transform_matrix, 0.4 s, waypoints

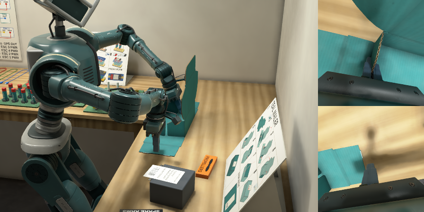R 376 -155 42, 1 1 -100, -27 -96 -1, 0. L 506 250 18, 42 -12 -90, -25 -97 1, 3. Base. Camera 352 -1515 779, 2 92 -38, 100 -3 0
right matrix: 0.962 -0.273 0.008 0.376 -0.273 -0.962 0.012 -0.155 0.004 -0.014 -1.000 0.042; gripper: 0.000
left matrix: 0.871 -0.250 0.422 0.506 -0.222 -0.968 -0.116 0.250 0.438 0.007 -0.899 0.018; gripper: 0.003
base: 0.000 0.000 0.000

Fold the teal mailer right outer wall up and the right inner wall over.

right matrix: 0.961 -0.275 0.042 0.376 -0.275 -0.961 0.002 -0.155 0.040 -0.014 -0.999 0.022
left matrix: 0.884 -0.219 0.413 0.506 -0.199 -0.976 -0.092 0.252 0.423 -0.001 -0.906 0.000; gripper: 0.000
